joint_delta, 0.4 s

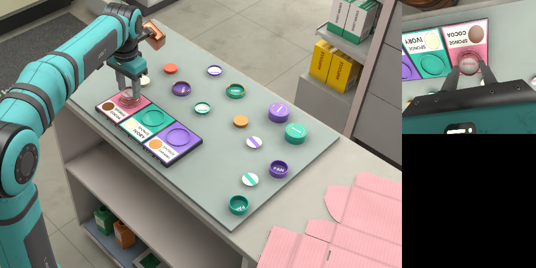R joints -24 -3 106 0 76 24, 576 232 67, 0 0 -100, 0 100 0, 47. Base. Camera -144 -603 1014, 55 44 -72, 64 -77 2

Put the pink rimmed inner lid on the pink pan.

R499501502500498501515 B500500500
